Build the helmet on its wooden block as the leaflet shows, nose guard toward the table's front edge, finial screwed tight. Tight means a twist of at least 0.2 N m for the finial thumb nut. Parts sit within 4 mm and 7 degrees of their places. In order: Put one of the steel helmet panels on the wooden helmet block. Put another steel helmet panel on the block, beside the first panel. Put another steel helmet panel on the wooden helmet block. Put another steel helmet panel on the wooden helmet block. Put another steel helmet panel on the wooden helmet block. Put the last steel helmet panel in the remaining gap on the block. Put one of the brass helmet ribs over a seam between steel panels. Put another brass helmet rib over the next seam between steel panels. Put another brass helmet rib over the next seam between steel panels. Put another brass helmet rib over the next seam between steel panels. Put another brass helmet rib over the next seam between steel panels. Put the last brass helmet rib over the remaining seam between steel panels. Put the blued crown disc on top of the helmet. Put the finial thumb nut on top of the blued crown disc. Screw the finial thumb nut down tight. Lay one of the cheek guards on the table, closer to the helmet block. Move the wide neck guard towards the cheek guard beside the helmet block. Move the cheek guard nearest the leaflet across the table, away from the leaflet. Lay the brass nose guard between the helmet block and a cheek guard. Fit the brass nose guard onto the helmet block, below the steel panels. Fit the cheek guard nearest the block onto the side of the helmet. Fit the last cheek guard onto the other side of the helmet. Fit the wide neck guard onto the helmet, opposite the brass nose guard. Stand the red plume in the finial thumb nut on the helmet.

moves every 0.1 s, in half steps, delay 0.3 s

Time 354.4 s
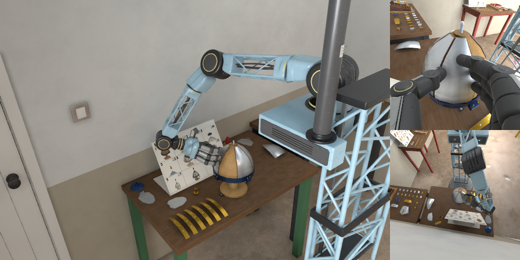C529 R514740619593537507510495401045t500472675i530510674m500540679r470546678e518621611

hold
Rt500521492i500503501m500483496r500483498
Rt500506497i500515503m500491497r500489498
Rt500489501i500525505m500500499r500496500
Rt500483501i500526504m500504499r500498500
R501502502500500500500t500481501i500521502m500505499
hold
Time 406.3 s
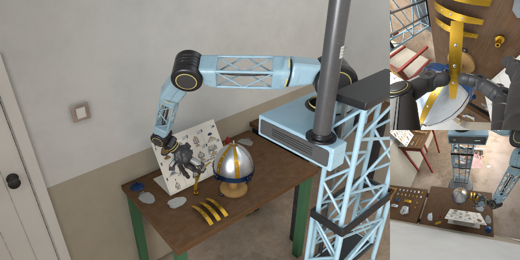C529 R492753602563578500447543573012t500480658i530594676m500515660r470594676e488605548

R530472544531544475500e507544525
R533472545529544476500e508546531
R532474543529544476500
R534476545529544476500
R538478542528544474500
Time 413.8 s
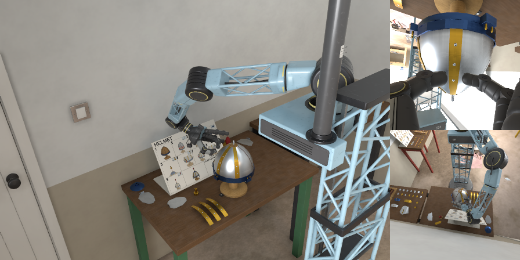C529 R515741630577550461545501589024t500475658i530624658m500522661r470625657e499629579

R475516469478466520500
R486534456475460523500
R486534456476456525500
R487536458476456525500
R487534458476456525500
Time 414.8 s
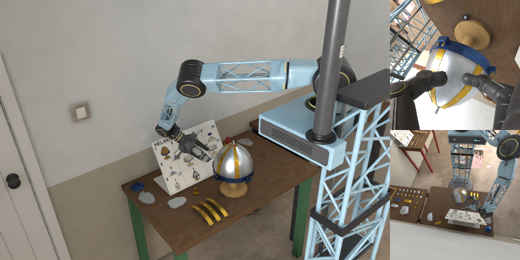C529 R503749617574566486483539590024t500475658i530623658m500523661r470625657e492617563

R486532456476456525500
R486534456476456525500
R486534456477456525500
R488534456477456525500
R488534456477456525500
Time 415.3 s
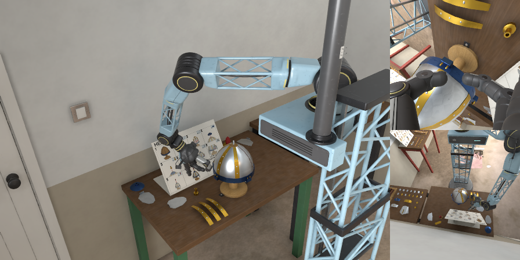C529 R499758606562578497442549565024t500475658i530623658m500523661r470625657e489608555

R489534457477456525500
R489534457477454525500
R488532456477454525500
R488532456479454524500
R489532457482454525500
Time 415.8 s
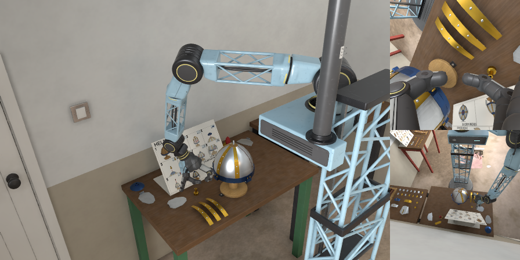C529 R495767595545589501413543525024t500475658i530623658m500523661r470625657e490600556

R488532456482454525500
R490532455482454527500
R491532457484454527500
R491530459486456526500
R492528461488460524500
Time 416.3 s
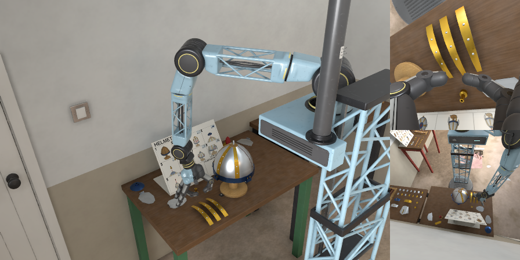C529 R491776584525597500405524479024t500475658i530623658m500523661r470625657e493596565

R494522469491468519500
R496516478493478514500
R499510490496488509500
R501504496
hold
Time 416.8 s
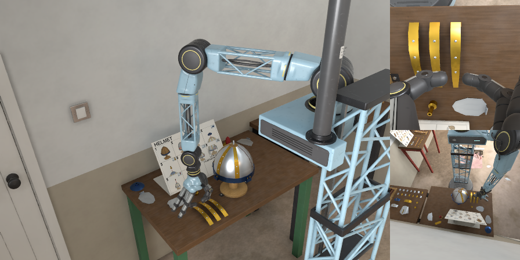C529 R489783574506600495416503446024t500475658i530623658m500523661r470625657e496599575

hold
hold
R502514501
R505528503
R505534503
R502528501
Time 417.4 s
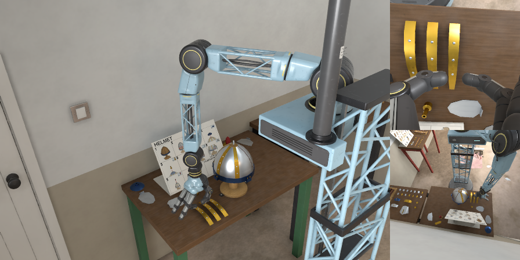C529 R489784573504600494418500443024t500475658i530623658m500523661r470625657e497600578

R502524499
R500520500
R500512500
hold
hold
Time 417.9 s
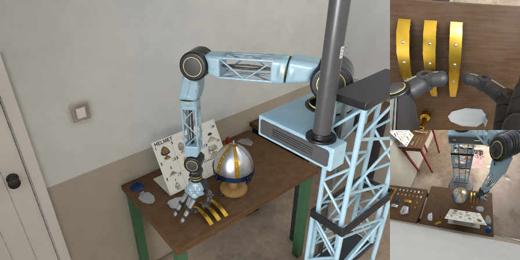C529 R489792573504600494418500443024t500475658i530623658m500523661r470625657e497607578

Rt500504500m500496500
Rt500505500m500494500
Rt500505500
Rt500504500m500494500
Rt500503500
Rt500503500
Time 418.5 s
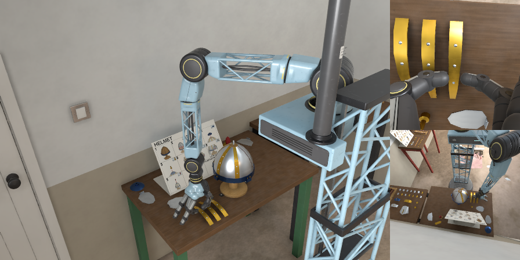C529 R489793573504600494418500443017t500478658i530623658m500519661r470625657e497608578

Rt500501498i500501499m500495497r500499501
Rt500507495i500498502m500487492r500495504
Rt500511492i500494505m500480487r500493506
Rt500510493i500491507m500482489r500493506
Rt500511494i500491507r500492506
Ri500493505m500482490r500492506
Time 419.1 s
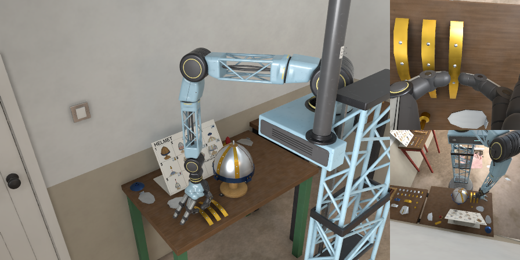C529 R489793573504600494418500443012t500480659i530622659m500515661r470623658e497608578

Rt500510494m500483491r500492506
R501494502i500499501m500484492r500492505
R501482502t500509495m500485492r500492505
R501464502500502500500m500486492
R502448506501508496500t500508496m500487493r500494503
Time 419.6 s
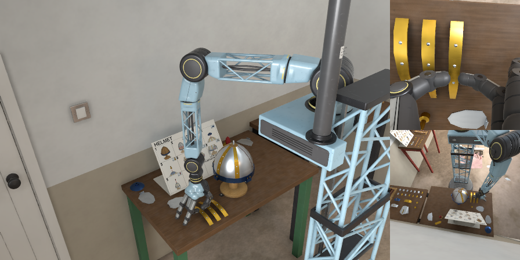C529 R489793573504600494418500443012t500480659i530607671m500515661r470612667e497608578

R498442517502520491500t500507496m500488494
R497450528500536484500r500495502
R498458538501546479500m500489494r500495502
R497460544503552479500t500506496r500495502
R495458545505552478500m500490494r500496502e496478485
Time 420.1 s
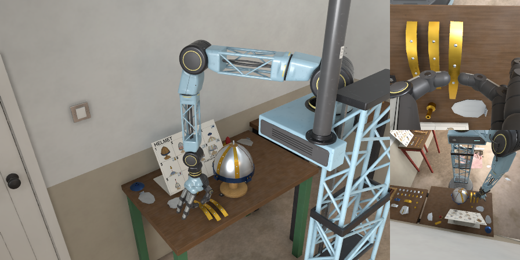C529 R489783575506600495414502448012t500480659i530608670m500515661r470601673e497599578

R495458545507552478500e492484477
R495458545507550478500e492488477
R497460544507550478500
R496458547508550477500t500507496m500489494
R496458547510550477500
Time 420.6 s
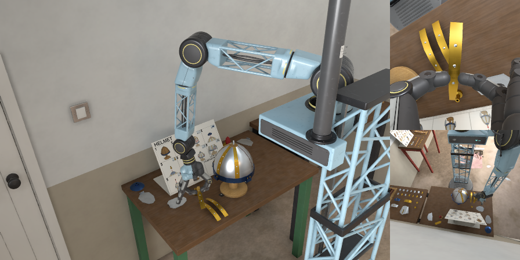C529 R489772586520598492402520491012t500480659i530608670m500515661r470595676e497592576

R497458544510550477500
R499460544510550477500
R501460545510550477500
R503460545510548477500
R504460547510548477500
